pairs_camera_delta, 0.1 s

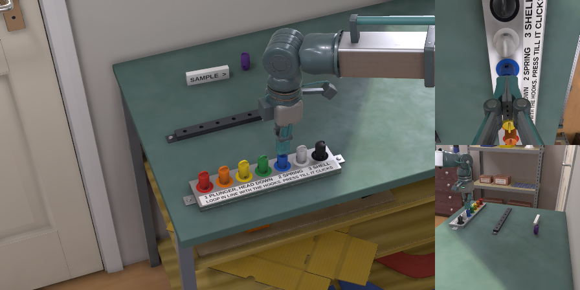R 132 3 1463, 5 74 67, 31 63 -71, 0. Base. Camera 1059, -5 -74 -67

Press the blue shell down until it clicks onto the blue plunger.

position x=+1 y=+16 z=+14 rotation rx=-0.2 ry=+0.1 rz=-0.1 grip=+1 | base forward=+0 left=+0 turn_left=+0.0
